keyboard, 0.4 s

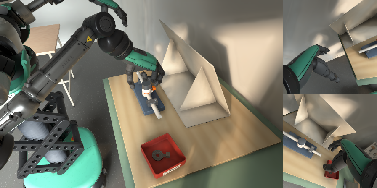R -7 326 411, -1 100 -1, 96 2 27, 58, tips 15 10 124, 24 83 126, 6 83 126, -10 40 66, -21 39 59. L -140 272 766, 0 100 0, -89 0 -46, 96, tips 15 12 123, 21 -106 124, 4 -106 125, -13 -107 122, -28 -104 102. Camera 533, -3 67 74, 100 5 0

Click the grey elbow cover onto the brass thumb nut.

esc
